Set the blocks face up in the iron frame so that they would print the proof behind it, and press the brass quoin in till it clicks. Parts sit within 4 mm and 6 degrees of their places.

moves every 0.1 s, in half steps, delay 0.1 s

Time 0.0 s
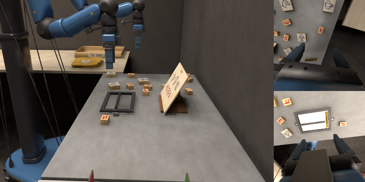C521 R472560491500600500502500400094e400525518 L501560600500600500498500600094e425514621

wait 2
R500504500
R495508504
R488510508
R468508519
R443506533
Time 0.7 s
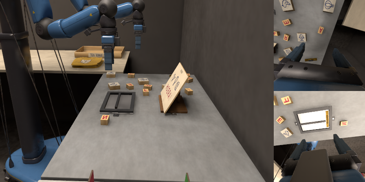C521 R470562492500600500502500400094e399526519 L501561600500600500498500600094e425514621

R423504548 L498498501
R412502553
R407500557
R407500557
R408500555
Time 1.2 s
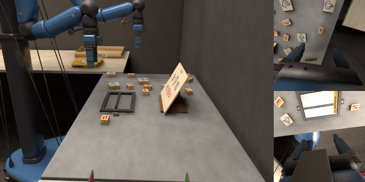C521 R448563506500600500502500400094e377528527 L501560600500600500498500600094e425514621

R412500553
R421500548
R433500540
R452500528
R475500514
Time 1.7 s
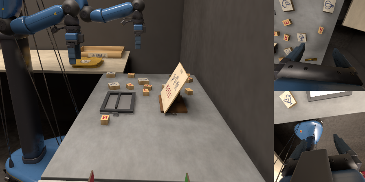C521 R426563519500600500502500400094e351523530 L501560600500600500498500600094e425514621

R491502505
R499502503
hold
hold
hold
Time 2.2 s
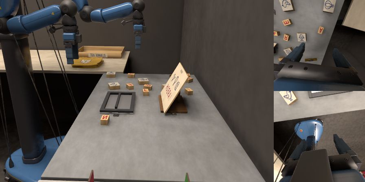C521 R425563520500600500502500400094e347521530 L501560600500600500498500600094e425514621

B502496495
B506484483
B511469467
B515456454
B517450447
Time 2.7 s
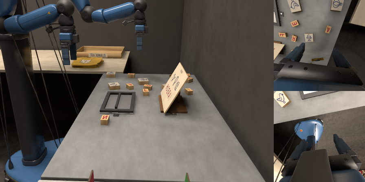C521 R423562509500600499495499400094e347521524 L505560584500600499505501600094e429514611

B517449447
B514456453
B510468465
R493492516 B505484481
hold
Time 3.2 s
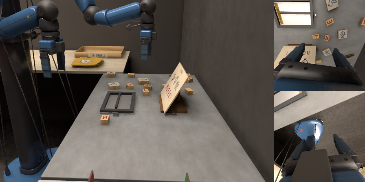C521 R418564472500600501478501402094e345521502 L511561531500600501522499598094e442514573

hold
hold
hold
hold
hold
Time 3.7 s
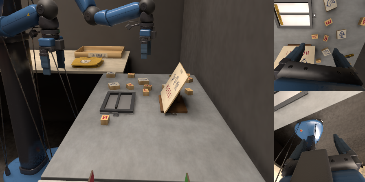C521 R418563476500600500478499402094e344521502 L511560535500600500522500598094e442514572

hold
hold
hold
hold
R500504500 L500504500
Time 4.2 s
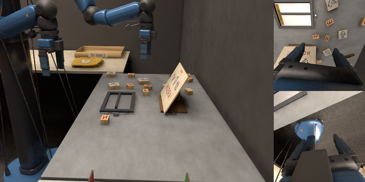C521 R417563474500600500478500402094e344521501 L511560534500600500522500598094e442514571

R501514497e500514500 L500514496e500514500
R500528496e502530499 L500526496e500528500
R499538498e500540500 L499538498e500540500
R501548502e498540501 L501548502e498542501
R499552503e498540501 L499552503e498542501
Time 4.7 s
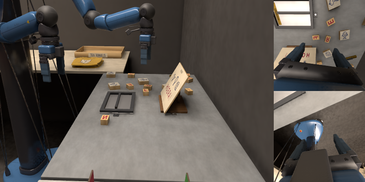C521 R417570474500600500478500403094e344526502 L511568533500600500522500598094e442520571

R499544503e498540501 L499544503e500542500
R500538500e500542500 L500540500e500542500
R499538498e502542499 L500538500e500540500
R499540498e500540500 L500540500e500540500
R500540500e500540500 L500540500e500540500
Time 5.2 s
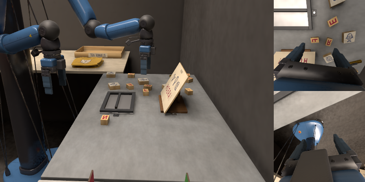C521 R417583474500600500478500402094e344538502 L511580534500600500522500598094e442531572

R500538500e500540500 L500538500e500540500
R500538500e500540500 L500538500e500540500
R500538500e500540500 L500538500e500540500
R500532500e502542499 L500532500e500540500
R500520500e503536498 L500520500e502534499
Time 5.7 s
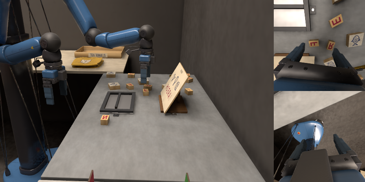C521 R417592474500600500478500402094e344549502 L511590534500600500522500598094e442542572

hold
hold
hold
hold
L496504509500492500464
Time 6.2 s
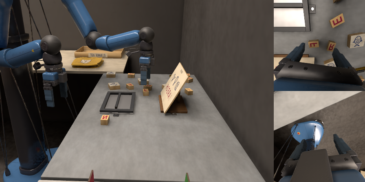C521 R418595474500600500478500402094e345553501 L511592534500600500522500598094e442546571

L491506524500482500500
L484508557500460500500
L474510591500436500500
L467508614500418500500
L465502623500410500500
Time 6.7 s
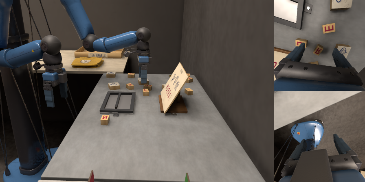C521 R418595474500600500478500402094e345553502 L507594549500600500484500599094e436551578

L464500625501408502500
L464502625501408502500
L464504625501410502500
L465504623503412501500
L471508605503424501500
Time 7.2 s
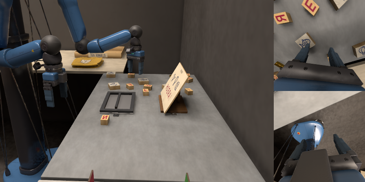C521 R417595474500600500478500402094e345553502 L497595583500600499414500551058e422557591

L476514583501440502500
L485514552500462500500
L494510525502482499500
L498506508503494501500
L501504502
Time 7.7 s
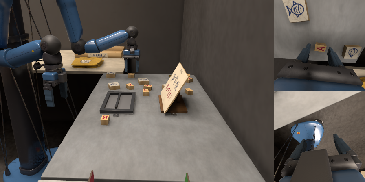C521 R417595474500600500478500402094e345553502 L492597599500600500401500513058e415559595

hold
L500500500
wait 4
L499500498
hold
hold
hold
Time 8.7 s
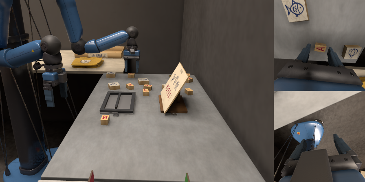C521 R417595474500600500478500402094e345553502 L492598599500600500401500514058e415559595

L496508505
L493516511
L492520510
L496520505
L500520500
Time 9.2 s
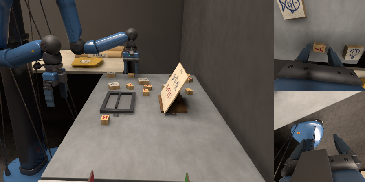C521 R417595474500600500478500402094e345553502 L491601600500600500401500514058e413559595

L500516500
L500510500
hold
L500502500
hold
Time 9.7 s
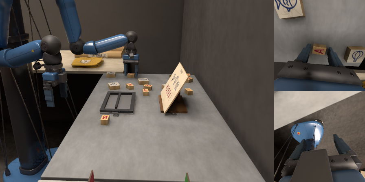C521 R418595474500600500478500402094e345553502 L491604600500600500401500514058e413559595

hold
hold
L500500500500500500472
hold
hold
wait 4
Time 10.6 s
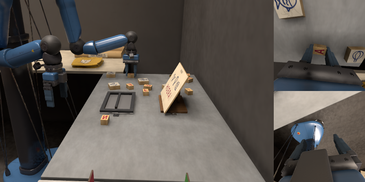C521 R417595474500600500478500402094e345553502 L491605600500600500401500514041e413559595

hold
L500492500
L500482500
L500472496
L496460486
L490460461
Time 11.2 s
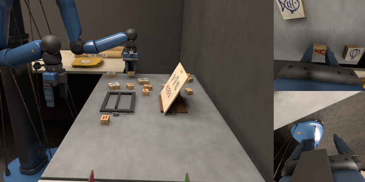C521 R417595474500600500478500402094e345553502 L491600600500600500401500514040e413559595

L484468428500498500500
L479480400500496500500
L474492385
R500500500 L470498380497496499500
L472500379497496499500
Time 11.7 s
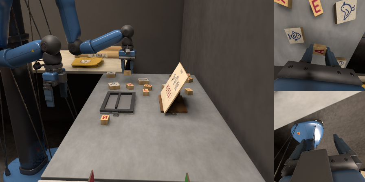C521 R417595474500600500478500402094e344553501 L486594579500600501401500512040e411559592

L472502379498496501500
L471502377498496501500
L473500376498496501500
L473498376498496501500
L471500377498496501500
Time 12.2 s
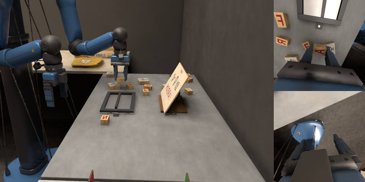C521 R418595474500600500478500402094e344553501 L478594543500600501400500508040e414558586

L472502379497496499500
L477502390497496499500
L480502407
L485504434500498500500
L492504465
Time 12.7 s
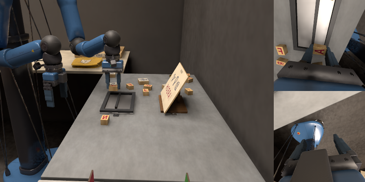C521 R417595474500600500478500402094e344553501 L471595514500600500400500505040e420555573

L498502485
L500504496
L500506500
hold
hold
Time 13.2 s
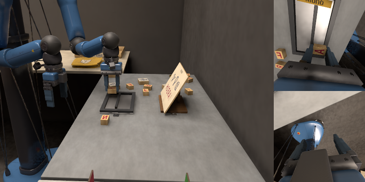C521 R417595474500600500478500402094e344553501 L471596511500600500400500504040e420554570

L500500500
hold
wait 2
L503506498
L507514496498498501500
L505518497
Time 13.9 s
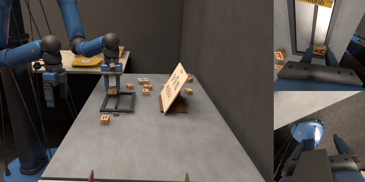C521 R417595474500600500478500402094e344553501 L471597510500600500400500504040e421554570

L502520499
L500520500
L500518500
L500512500
L500508500
